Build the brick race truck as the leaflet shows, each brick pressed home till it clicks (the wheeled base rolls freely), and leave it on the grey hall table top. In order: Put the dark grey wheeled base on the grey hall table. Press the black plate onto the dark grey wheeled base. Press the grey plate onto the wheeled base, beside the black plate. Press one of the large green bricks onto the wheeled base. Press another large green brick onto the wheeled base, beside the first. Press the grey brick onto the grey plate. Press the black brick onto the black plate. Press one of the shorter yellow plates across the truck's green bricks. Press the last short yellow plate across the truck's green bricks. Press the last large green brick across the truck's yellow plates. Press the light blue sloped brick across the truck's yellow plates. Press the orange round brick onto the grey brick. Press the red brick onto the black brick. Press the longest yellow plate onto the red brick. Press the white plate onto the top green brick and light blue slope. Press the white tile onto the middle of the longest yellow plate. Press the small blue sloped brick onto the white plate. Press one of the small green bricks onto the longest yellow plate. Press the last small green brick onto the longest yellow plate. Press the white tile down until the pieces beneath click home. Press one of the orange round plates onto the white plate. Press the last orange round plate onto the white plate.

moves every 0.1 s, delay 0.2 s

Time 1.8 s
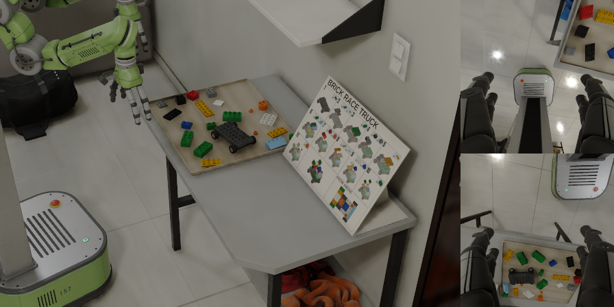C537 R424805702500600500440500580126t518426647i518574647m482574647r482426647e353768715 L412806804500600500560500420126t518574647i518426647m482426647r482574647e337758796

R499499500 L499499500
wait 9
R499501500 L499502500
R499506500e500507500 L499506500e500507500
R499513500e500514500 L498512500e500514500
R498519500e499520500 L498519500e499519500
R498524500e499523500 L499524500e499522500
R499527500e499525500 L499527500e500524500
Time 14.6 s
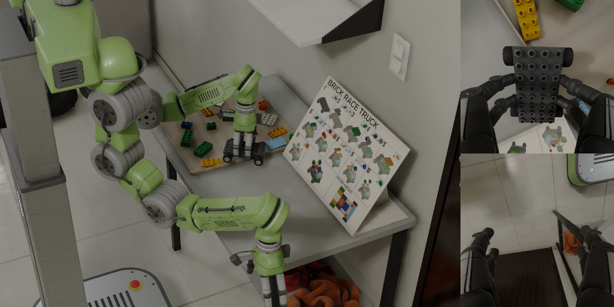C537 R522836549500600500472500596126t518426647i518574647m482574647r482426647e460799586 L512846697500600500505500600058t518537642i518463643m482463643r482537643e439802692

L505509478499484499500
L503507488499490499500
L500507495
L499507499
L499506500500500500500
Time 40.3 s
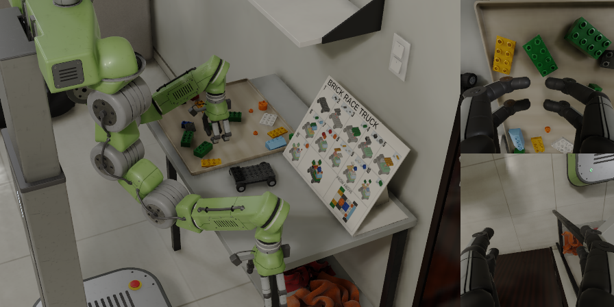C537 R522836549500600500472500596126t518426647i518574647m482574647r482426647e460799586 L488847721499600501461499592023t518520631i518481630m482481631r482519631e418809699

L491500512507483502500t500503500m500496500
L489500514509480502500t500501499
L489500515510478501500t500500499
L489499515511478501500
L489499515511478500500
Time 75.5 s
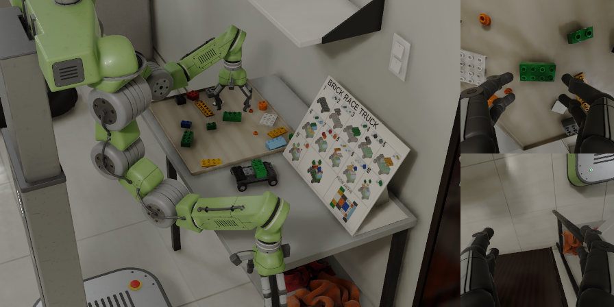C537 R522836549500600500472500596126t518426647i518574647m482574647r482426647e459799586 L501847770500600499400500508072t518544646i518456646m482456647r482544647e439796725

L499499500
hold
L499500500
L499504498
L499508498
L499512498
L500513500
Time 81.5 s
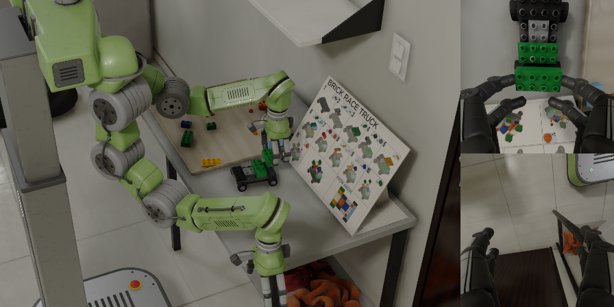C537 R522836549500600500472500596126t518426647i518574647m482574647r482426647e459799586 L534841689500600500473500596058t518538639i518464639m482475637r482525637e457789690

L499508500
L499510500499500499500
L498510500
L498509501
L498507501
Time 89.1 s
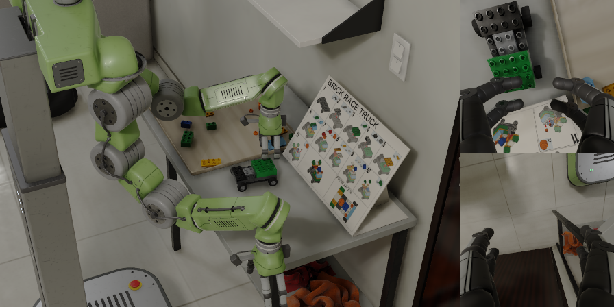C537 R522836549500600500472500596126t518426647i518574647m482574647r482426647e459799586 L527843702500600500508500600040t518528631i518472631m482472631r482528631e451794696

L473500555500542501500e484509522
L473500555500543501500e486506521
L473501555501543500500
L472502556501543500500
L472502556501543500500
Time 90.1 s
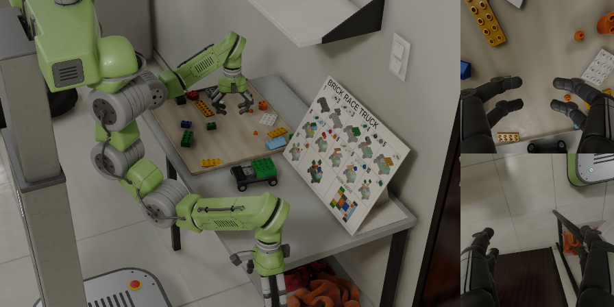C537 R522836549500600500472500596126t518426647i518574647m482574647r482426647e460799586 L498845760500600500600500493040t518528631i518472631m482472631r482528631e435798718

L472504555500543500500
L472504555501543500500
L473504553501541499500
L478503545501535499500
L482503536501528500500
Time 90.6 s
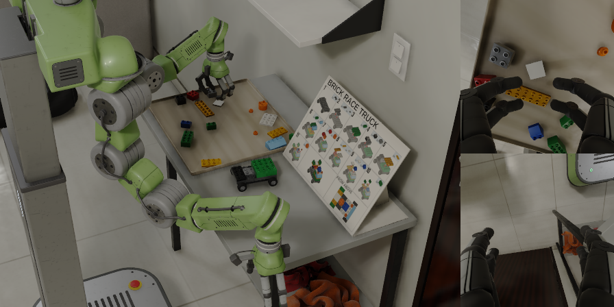C537 R522836549500600500472500596126t518426647i518574647m482574647r482426647e460799586 L484848790500600499566500425040t518528631i518472631m482472631r482528631e432792733

L488502524501519500500
L492501514501512500500
hold
L498499501
L500499500500500500500
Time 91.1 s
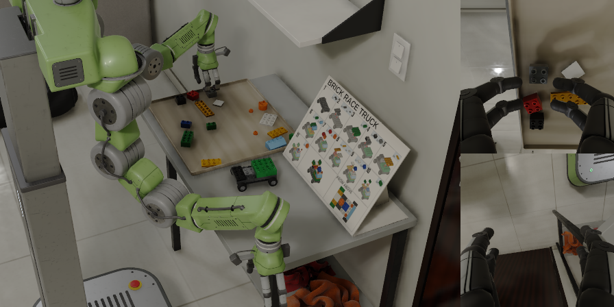C537 R522836549500600500472500596126t518426647i518574647m482574647r482426647e460799586 L478849802500600500539500408040t518528631i518472631m482472631r482528631e431788740

hold
L499499499
L499499499
L499500499
L499503498
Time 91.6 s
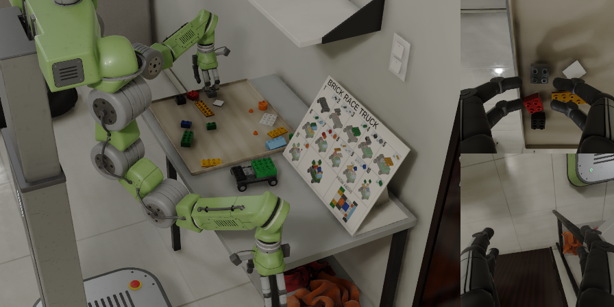C537 R522836549500600500472500596126t518426647i518574647m482574647r482426647e460799586 L478849802500600500539500408040t518528631i518472631m482472631r482528631e431788740

L499507496
L500510497
L500511498
L499510500
L499508500t500496500i500503500m500503500r500497500
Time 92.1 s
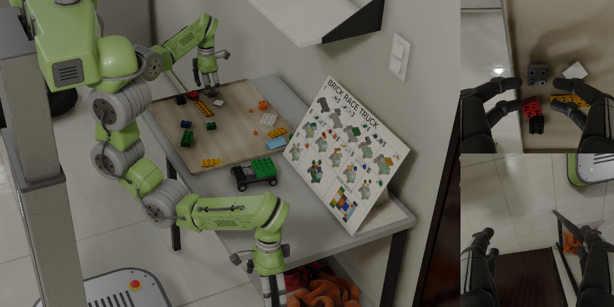C537 R522836549500600500472500596126t518426647i518574647m482574647r482426647e460799586 L478854800500600500539500408040t518528631i518472631m482472631r482528631e431789739

L499505500t500491500i500509500m500508500r500491500
L499503500t500499500i500502500m500501500r500499500
Lt500498499i500504498m500504498r500496498
Lt500499500i500503500m500504500r500497500
L499499499i500505500r500495500
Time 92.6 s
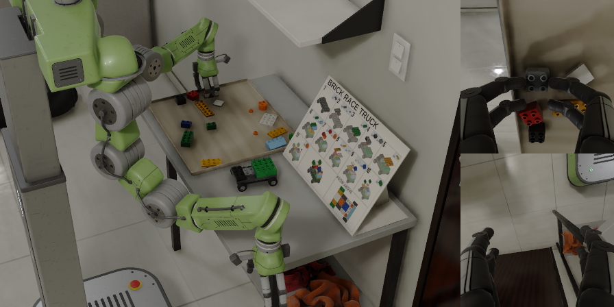C537 R522836549500600500472500596126t518426647i518574647m482574647r482426647e460799586 L478856801500600500539500408031t518524630i518477631m482476630r482524631e431789740

Lt500497501m500504501r500496501
Lt500501500i500501500m500501500r500499500
Lt500499499i500504498m500503499r500498499
Lt500498498i500505497m500503498r500497498
Lt500496498i500506497m500505498r500495498
Lt500496499i500506499
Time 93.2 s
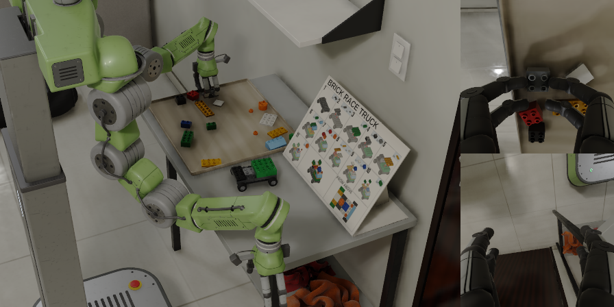C537 R522836549500600500472500596126t518426647i518574647m482574647r482426647e460799586 L478856801500600500539500408027t518522630i518480630m482481630r482519630e431789739

Lt500496499
hold
hold
L499497499
L499492499
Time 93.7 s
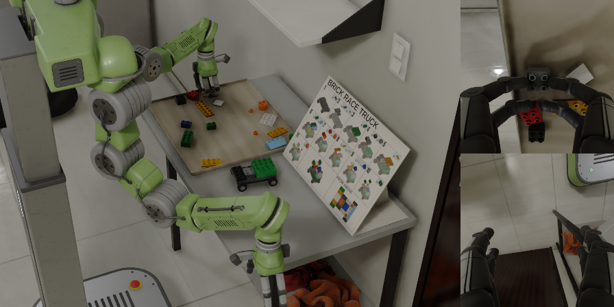C537 R522836549500600500472500596126t518426647i518574647m482574647r482426647e460799586 L478856801500600500539500408025t518522631i518480631m482486629r482515629e431789739

L499484500
L500479499
L501483495
L502490489
L504493479500501500500
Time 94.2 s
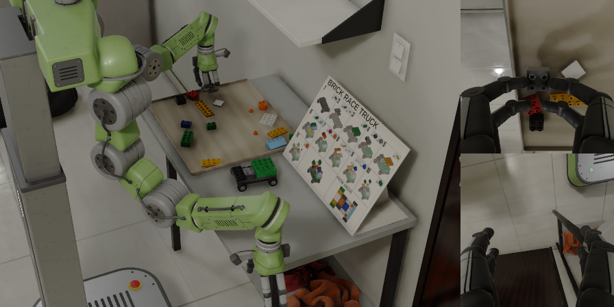C537 R522836549500600500472500596126t518426647i518574647m482574647r482426647e460799586 L478849800500600500538500408025t518522631i518480631m482486629r482515629e431789739

L507494468
L511493455500501500500
L513493446500502500500
L514494442
L514494442499502500500
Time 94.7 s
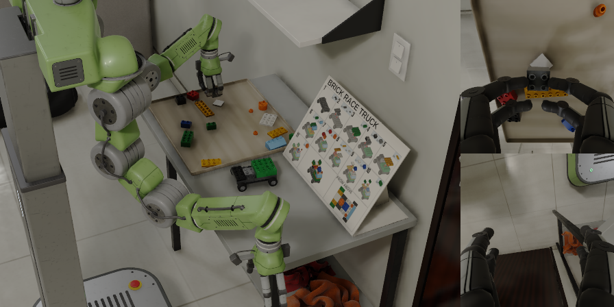C537 R522836549500600500472500596126t518426647i518574647m482574647r482426647e460799586 L483846781500600501536501407025t518522631i518480631m482486629r482515629e429795726

L514495442499502500500
L514496442499502500500
L514497442
L514497442499502501500
L514497442
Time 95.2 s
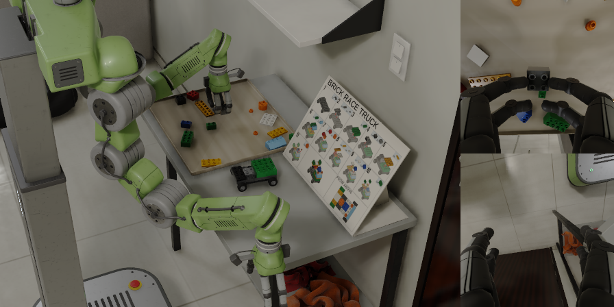C537 R522836549500600500472500596126t518426647i518574647m482574647r482426647e460799586 L491843750501600501534501406025t518522631i518480631m482486629r482515629e427800711

L514497443499502500500
L514498443
L514498443499502500500
L513498443499502500500i500506497
Re500501500 L513498443499502499500e505492482
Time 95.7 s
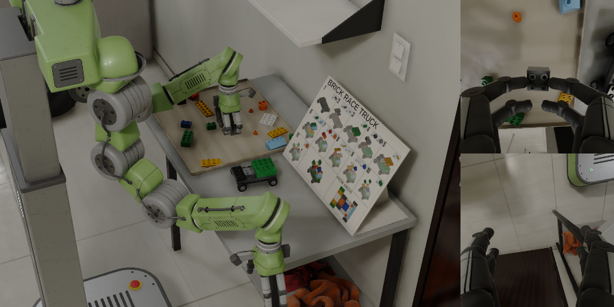C537 R522836549500600500472500596126t518426647i518574647m482574647r482426647e460799586 L499842719500600501530501405025t518522631i518480631m482486629r482515629e428801700

L514499442499502499500
L513499444
L511500452499501500500
L509499463
L506499476499501499500
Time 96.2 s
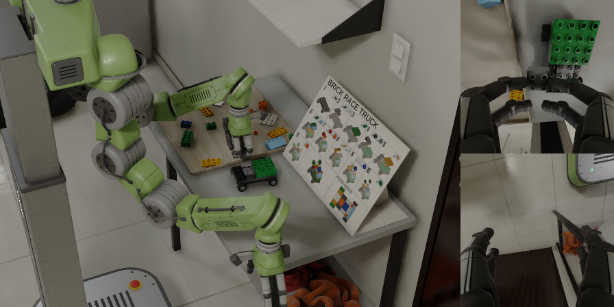C537 R522836549500600500472500596126t518426647i518574647m482574647r482426647e460799586 L507842689500600501527501404025t518522631i518480631m482486629r482515629e432798690

L502500486
L500500494
L499499498
L499499500
hold
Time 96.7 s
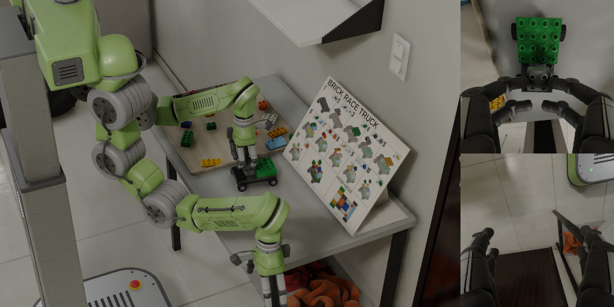C537 R522836549500600500472500596126t518426647i518574647m482574647r482426647e460799586 L509842682500600500527500404025t518522631i518480631m482486629r482515629e434798688

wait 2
L499501502500500501500
L500503502501500501500
L500506501
L499507500
L499506501
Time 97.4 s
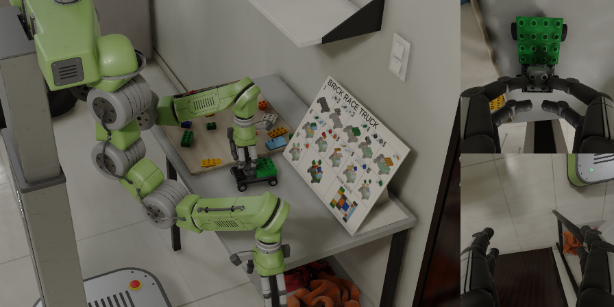C537 R522836549500600500472500596126t518426647i518574647m482574647r482426647e460799586 L509843682499600501527501404025t518522631i518480631m482486629r482515629e435798688

L499504501
L500502501
L500501501
L499501501
L499501500
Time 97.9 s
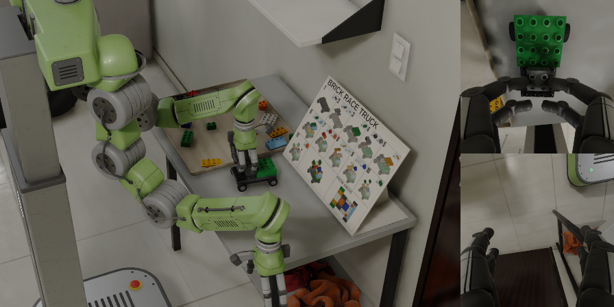C537 R522836549500600500472500596126t518426647i518574647m482574647r482426647e460799586 L510846682499600501527501404025t518522631i518480631m482486629r482515629e435799688

L499501500
L499502500
L498503501
L498503501
L498506500
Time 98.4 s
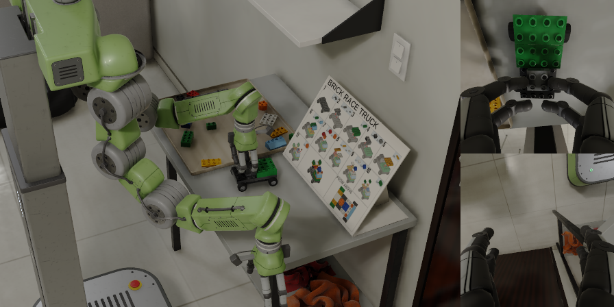C537 R522836549500600500472500596126t518426647i518574647m482574647r482426647e460799586 L510847682499600501527501404025t518522631i518480631m482486629r482515629e434799688

L498508500
L497509501
L497509501
hold
L496508501
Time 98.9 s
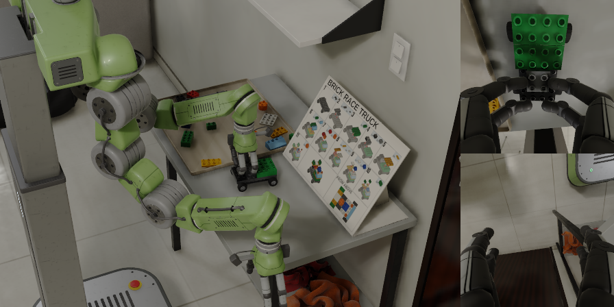C537 R522836549500600500472500596126t518426647i518574647m482574647r482426647e460799586 L510848682501600501527501404026t518522629i518480630m482486629r482515629e434800688

Lt500497501
hold
Lt500498501i500505499
L497504501t500499500i500502500
L498501501t500501500i500499500m500499500r500501500
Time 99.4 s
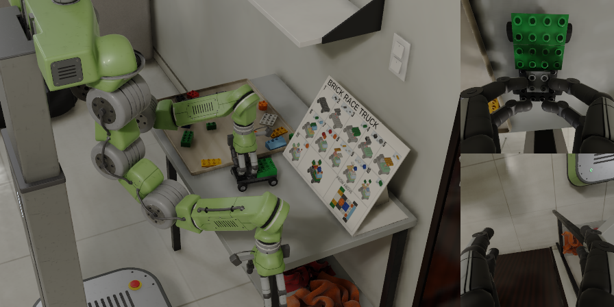C537 R522836549500600500472500596126t518426647i518574647m482574647r482426647e460799586 L510848682501600501527501404026t518522629i518480629m482486629r482515629e433800688

Lm500498500r500502500
L498500500t500502500i500497500m500497500r500503500
Lt500503500i500497500m500497500r500503500
Lt500506501i500494501m500493501r500507501
Lt500503501i500496501m500492501r500508501
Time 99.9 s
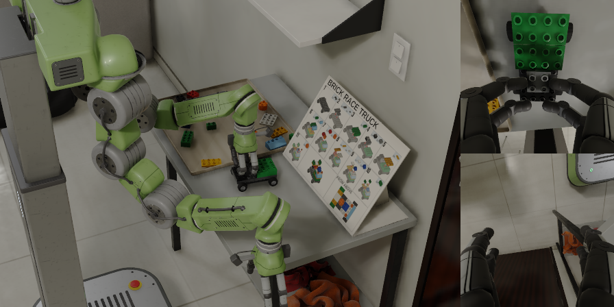C537 R522836549500600500472500596126t518426647i518574647m482574647r482426647e460799586 L509848682500600501527501404029t518523629i518478629m482484629r482516629e434800688

L499499501m500492501r500507501
Lt500499501m500495501r500505501
Lm500497501r500503501
L499499500
hold
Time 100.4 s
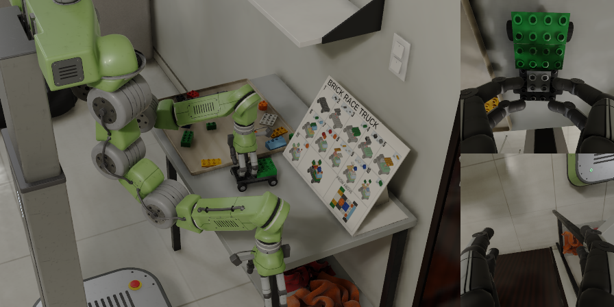C537 R522836549500600500472500596126t518426647i518574647m482574647r482426647e460799586 L509848682499600501527501404036t518527630i518474630m482475630r482525630e434800688

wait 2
L499497501
L499494501
L499490500
L498487501t500502500i500498500m500498500r500502500
L496489505500497500500
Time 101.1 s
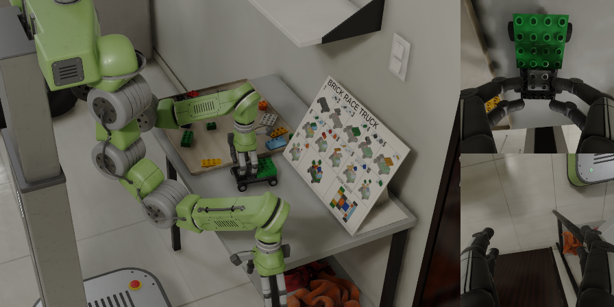C537 R522836549500600500472500596126t518426647i518574647m482574647r482426647e460799586 L509846682499600501527501404036t518526631i518474630m482474630r482526630e434799688

L494493510500492500500
L489496519500483500500
L484498529500475500500
L478499540500466500500
L474499548500458500500
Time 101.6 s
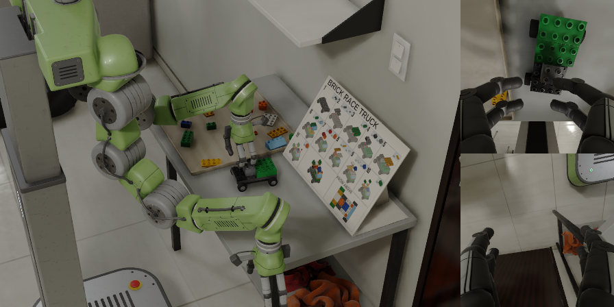C537 R522836549500600500472500596126t518426647i518574647m482574647r482426647e460799586 L505843690500600501548501412040t518528631i518472630m482472630r482528630e431800691

L471500552500455500500
L471501553501454500500
L471502553501454500500
L471502553501454500500
L471502553500454500500
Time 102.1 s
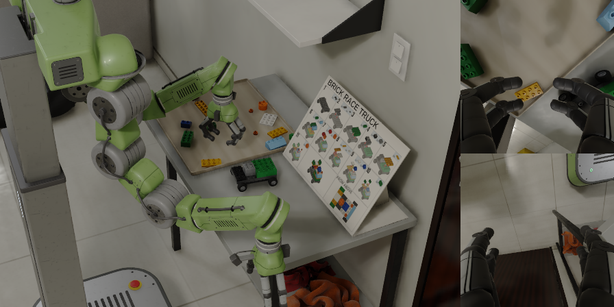C537 R522836549500600500472500596126t518426647i518574647m482574647r482426647e460799586 L490843717500600500597500475040t518528631i518472630m482472630r482528630e419804698

L471503553500454501500
L471504553500454501500
L472504553501454500500
L472504553501454500500
L471504553501455501500
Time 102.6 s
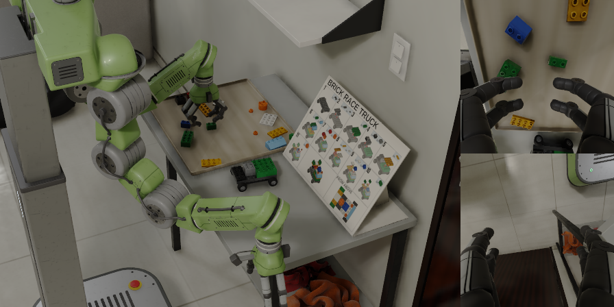C537 R522836549500600500472500596126t518426647i518574647m482574647r482426647e460799586 L475844744500600500582500557040t518528631i518472630m482472630r482528630e414807704

L471504553501455501500
L471505553501454500500
L471505553501454500500
L473505551500456500500
L477504544500462500500
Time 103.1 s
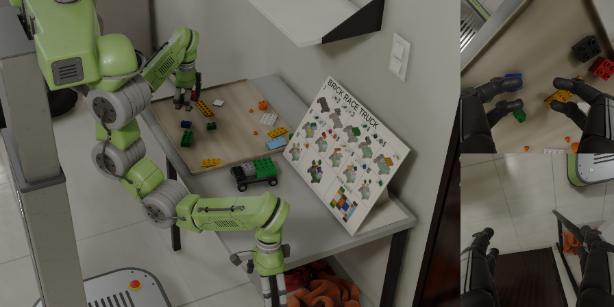C537 R522836549500600500472500596126t518426647i518574647m482574647r482426647e460799586 L460847772500600500511500599040t518528631i518472630m482472630r482528630e414807715

L481503534501470500500
L486502522501480501500
L492501513501488501500
L496500506501494500500
hold
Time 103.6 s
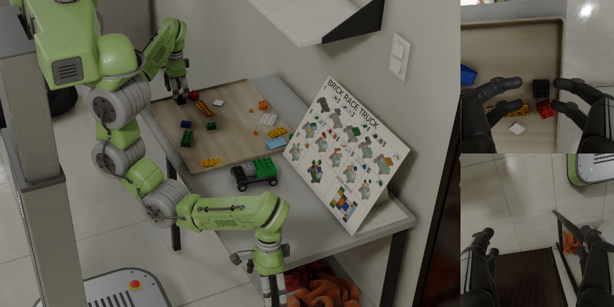C537 R522836549500600500472500596126t518426647i518574647m482574647r482426647e460799586 L451849789500600499462500592040t518528631i518472630m482472630r482528630e414805724

hold
hold
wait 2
L500500499
hold
L500500499
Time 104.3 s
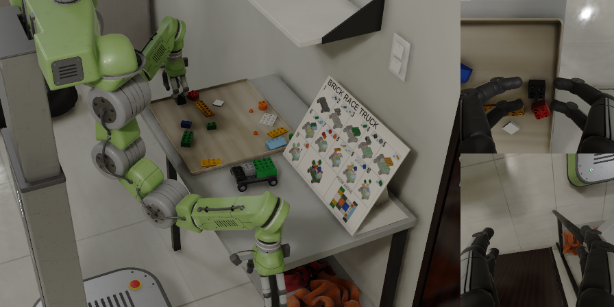C537 R522836549500600500472500596126t518426647i518574647m482574647r482426647e460799586 L451849789500600500461500592040t518528631i518472630m482472630r482528630e414805724

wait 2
L499503500
L498507500
L498510500
L499511499500501500500
L500510500
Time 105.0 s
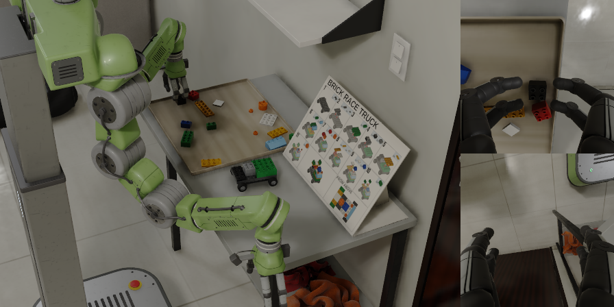C537 R522836549500600500472500596126t518426647i518574647m482574647r482426647e460799586 L451852789500600500461500592040t518528631i518472630m482472630r482528630e413806724

L500508500t500496500i500502500m500503500r500497500
L499506499t500493500i500508500m500508500r500492500
L499503499t500494500i500511500m500511500r500489500
Li500505500m500505500r500495500
L499500500i500505500
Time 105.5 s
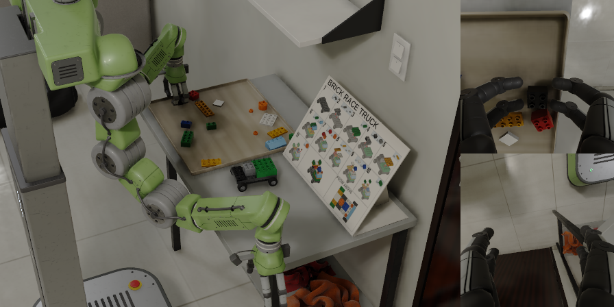C537 R522836549500600500472500596126t518426647i518574647m482574647r482426647e460799586 L451856789500600500462500593031t519524631i518476630m482476630r482524630e413807723

Lt500499500m500500499r500501499
Lt500498500
Lt500496500
Lt500500499i500501500m500502500r500498500
Lt500499498i500504498m500505498r500494498
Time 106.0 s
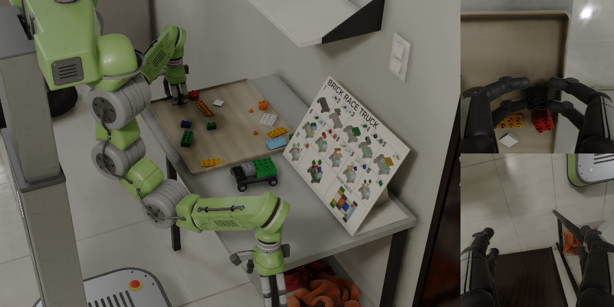C537 R522836549500600500472500596126t518426647i518574647m482574647r482426647e460799586 L451856789500600500462500593022t518521631i518483630m482478630r482522630e413807723

Li500504498
Lt500498499i500504498m500506498r500494498
hold
hold
hold
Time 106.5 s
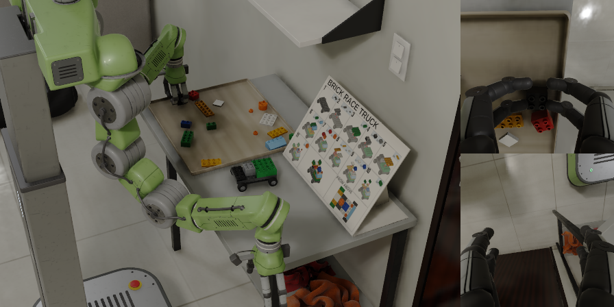C537 R522836549500600500472500596126t518426647i518574647m482574647r482426647e460799586 L451856789500600500462500593015t518518629i518487628m482479630r482521630e413807723

L499496500
L499492500
L499484500
L500480499
L502483495
L504489490
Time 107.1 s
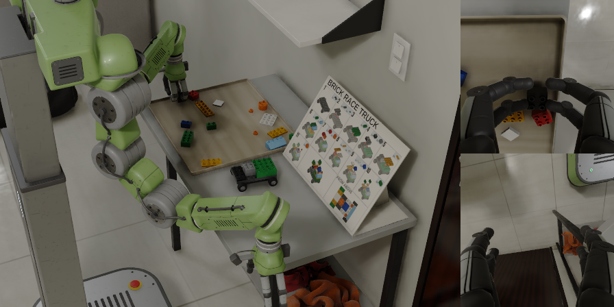C537 R522836549500600500472500596126t518426647i518574647m482574647r482426647e460799586 L451851789500600500462500593014t518518629i518487628m482479630r482521630e413806724

L508493481
L512493471500501500500
L518493459
L522493450499502500500
L523493446499502500500
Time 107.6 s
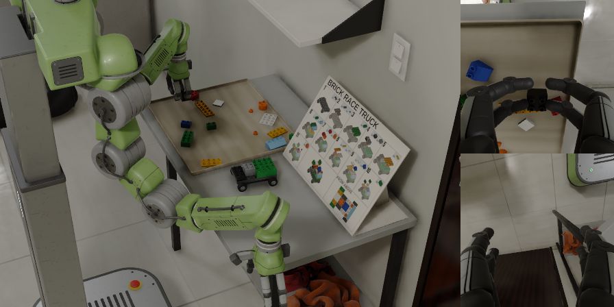C537 R522836549500600500472500596126t518426647i518574647m482574647r482426647e460799586 L458846774500600501463499593014t518518629i518487628m482479630r482521630e413807717

L524493446499502500500
L524494447
L524495447499502500500
L524496447
L523496446499502499500
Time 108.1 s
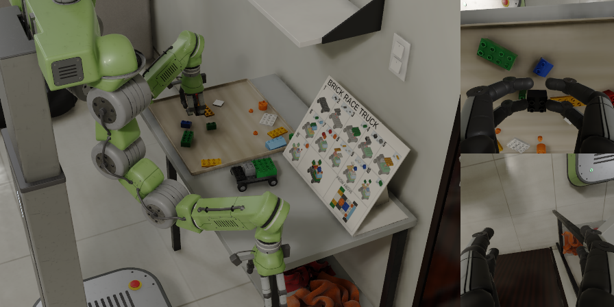C537 R522836549500600500472500596126t518426647i518574647m482574647r482426647e460799586 L470843748500600501466499594014t518518629i518487628m482479630r482521630e413808705

L523496446499502499500
L523497447499502500500
L524497447499502500500
L524497447
L524498447499501499500
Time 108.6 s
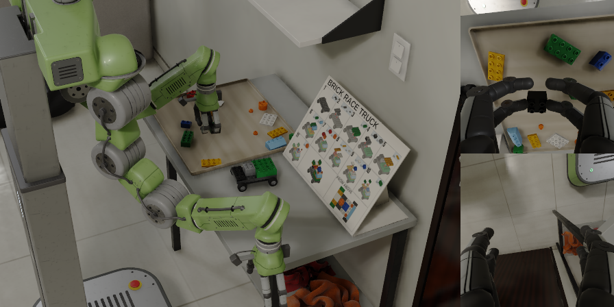C537 R522836549500600500472500596126t518426647i518574647m482574647r482426647e460799586 L483841719499600501469499595014t518518629i518487628m482479630r482521630e415806698

L524498446499502499500
L524498446
L523498448499502500500
L519498456
L515498466
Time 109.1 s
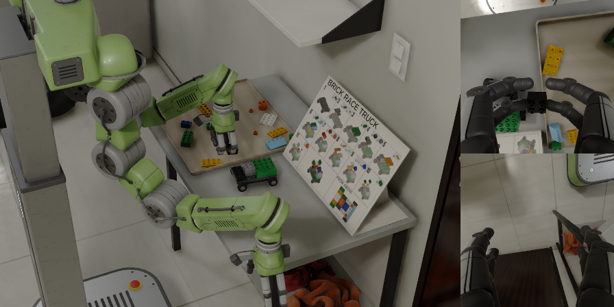C537 R522836549500600500472500596126t518426647i518574647m482574647r482426647e460799586 L496840691499600501472499596014t518518629i518487628m482479630r482521630e425805691

L510498477499501499500
L506499486
L502499494
hold
hold
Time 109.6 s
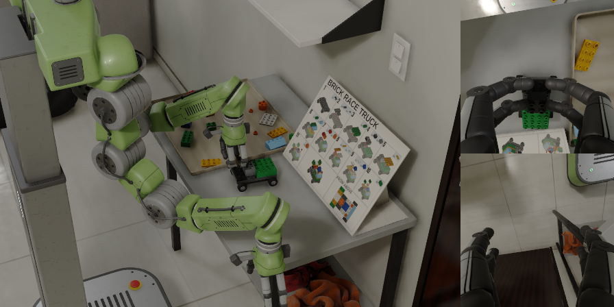C537 R522836549500600500472500596126t518426647i518574647m482574647r482426647e460799586 L502840679500600500473500596014t518518629i518487628m482479630r482521630e430805687

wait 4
L499500501
hold
L499499501
hold
hold
hold
L498498501
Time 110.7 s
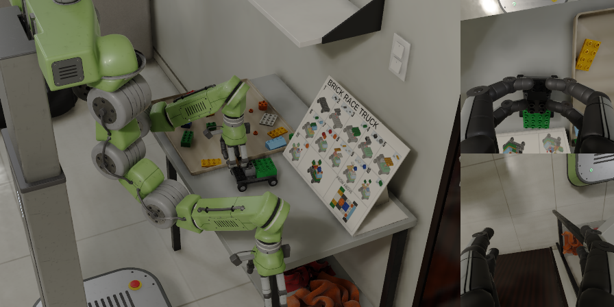C537 R522836549500600500472500596126t518426647i518574647m482574647r482426647e460799586 L502840680500600500473500596014t518518629i518487628m482479630r482521630e430805687

L498496501
L498494504
L497494508500500499500
Re501501500 L494497515500500498500e491498505
Re501502500 L491501523501500497500e485500507
L488507531501500496500
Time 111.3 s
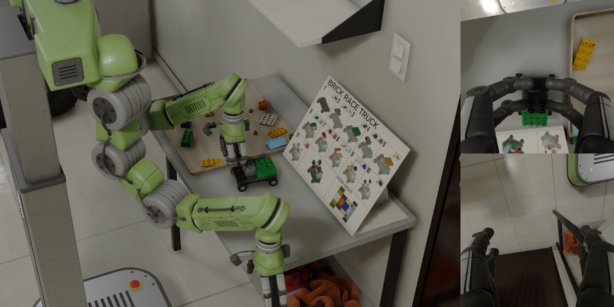C537 R522836549500600500472500596126t518426647i518574647m482574647r482426647e460800586 L501838682501600500474500596014t518518629i518487628m482479630r482521630e428804689

L486514538501500495500
L486520541501500494500
L487524540502500494500
L488523534502500496500
L490520527501500497500
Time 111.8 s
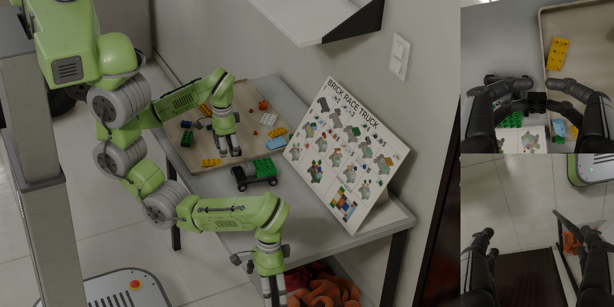C537 R522836549500600500472500596126t518426647i518574647m482574647r482426647e460800586 L495845700510600502474501596014t518518629i518487628m482479630r482521630e416810693

L493515518501500497500
L495510511
L497508505
L499508502
L499507501
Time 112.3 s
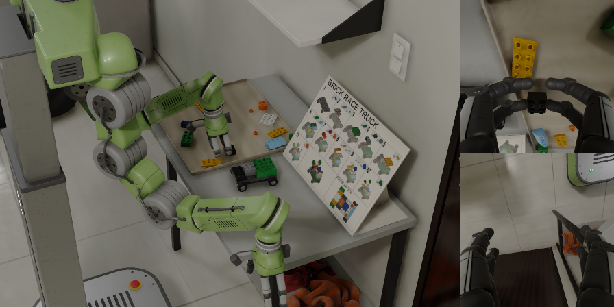C537 R522836549500600500472500596126t518426647i518574647m482574647r482426647e460800586 L492854711514599503474501596014t518518629i518487628m482479630r482521630e410812694

L499504500
hold
L499500500
hold
hold
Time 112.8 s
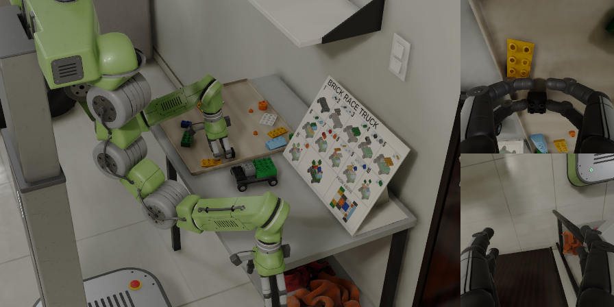C537 R522836549500600500472500596126t518426647i518574647m482574647r482426647e460800586 L492856711514599503474500596014t518518629i518487628m482479630r482521630e409812694

hold
Lt500502501i500497501m500502499r500498499
Lt500507502i500490502m500497500r500503500
Lt500510501i500486502m500493500r500507500
Lt500508502i500487502
Lt500504501i500492501
Lt500501500
hold
